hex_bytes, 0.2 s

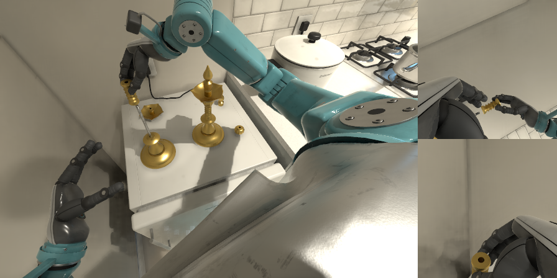R -192 252 352, -51 80 -33, -54 0 84, 19, tips 15 29 124, 23 62 126, 6 62 125. L -197 283 149, 69 -35 63, 67 0 -74, 96, tips 15 12 123, 21 -106 124, 4 -106 125. Base. Head -43 53. Camera 562, 0 80 60, 100 0 0

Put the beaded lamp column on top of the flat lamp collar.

7E28028228097C1802F51800800800800800800800800800800800800800800800000800800800800800800800800800800800800800800
